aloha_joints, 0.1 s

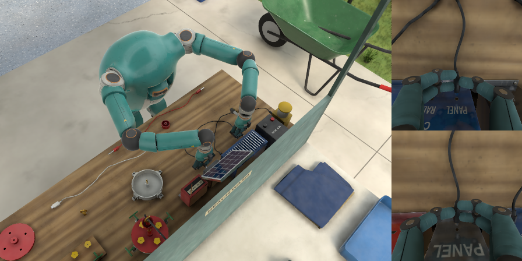R joints 110 49 -70 79 92 -93 -37, 590 -117 38, 0 2 -100, -2 100 2, 3, tips 0 -11 128, 12 9 130, -12 10 130. L joints 108 52 -67 80 91 -94 -40, 588 140 39, 0 -1 -100, 5 100 -1, 4, tips 0 11 128, 12 -8 129, -12 -10 130. Torso joints 387. Base. Camera 1081 -726 1459, -38 42 -83, 69 73 5
[1.881, 0.902, -1.176, 1.404, 1.585, -1.649, -0.701, 0.03, 0.000, 0.011, 0.128, 0.012, -0.008, 0.129, -0.012, -0.010, 0.130, 1.918, 0.859, -1.222, 1.373, 1.606, -1.617, -0.650, 0.03, 0.000, -0.011, 0.128, 0.012, 0.009, 0.130, -0.012, 0.010, 0.130, 0.387, 0.000, 0.000, 0.000]

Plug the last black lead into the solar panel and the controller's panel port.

[1.886, 0.886, -1.179, 1.364, 1.576, -1.649, -0.729, 0.00, 0.000, -0.003, 0.118, 0.012, 0.004, 0.122, -0.012, 0.004, 0.122, 1.921, 0.842, -1.223, 1.333, 1.600, -1.616, -0.674, 0.00, 0.000, 0.004, 0.118, 0.012, -0.003, 0.122, -0.012, -0.003, 0.122, 0.387, 0.000, 0.000, 0.000]
